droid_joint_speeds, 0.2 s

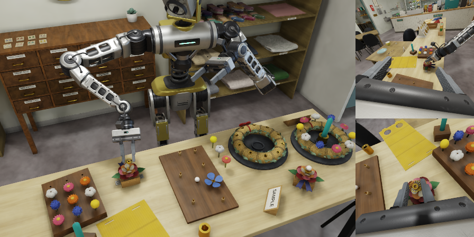R joints 76 75 -109 120 17 -48 -95, 469 -336 118, 72 -7 -69, -8 -100 1, 29. L joints 44 27 -31 138 -124 69 -7, 387 -12 391, 47 -83 -29, -86 -36 -37, 110. Torso joints 466. Base. Camera 1310 -348 975, -76 19 -62, 24 97 0

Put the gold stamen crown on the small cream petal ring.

[-0.15, -0.07, -0.02, -0.18, -0.19, 0.14, 0.14, 0.78, 0.00, 0.00, 0.00, 0.00, 0.00, 0.00, 0.00, 0.00, 0.000, 0.000, 0.000, 0.00]
